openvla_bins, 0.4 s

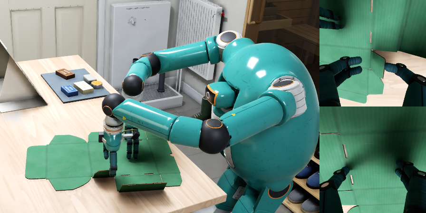R -108 139 1684, -8 90 44, 20 44 -87, 107, tips 0 -63 145, 12 61 147, -12 61 147. L -155 185 1491, -11 80 59, 18 60 -78, 45, tips 0 33 129, 12 -30 131, -12 -30 131. Base. Camera 900, 7 -89 -44

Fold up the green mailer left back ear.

128 128 128 128 128 128 187 128 128 128 128 128 128 128 128 128 122 107 152 185 127 135 74 128 127 127 128 128 128 128 128 128 128 128 128
